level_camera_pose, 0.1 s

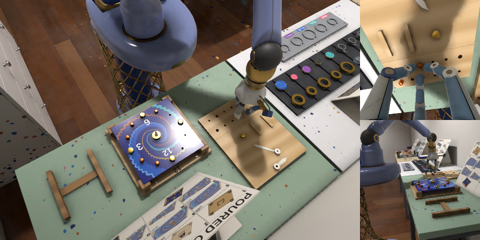R 219 665 426, 1 100 0, -99 1 15, 18, tips 0 -18 147, 15 9 146, -14 8 146. Base. Camera 715, 1 86 50, 100 -1 0
R555666357501600500401501515018t500500500i500500500m500500500 B500500500

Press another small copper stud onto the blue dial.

R554669357501600500401501515013t500504500i497499500m502499500
